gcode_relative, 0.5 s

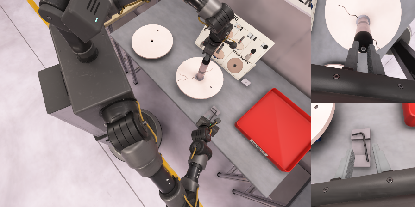R 499 -280 95, 68 33 -65, 44 -90 0, 36. L 581 4 289, 0 0 -100, -86 -51 0, 17. Base. Camera 124 -399 1086, 11 33 -94, 91 -41 -3

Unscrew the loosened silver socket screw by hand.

T2 G91 G1 X0.0 Y-0.2 Z0.0 A-0.3 B-0.1 C-62.9 S17.5
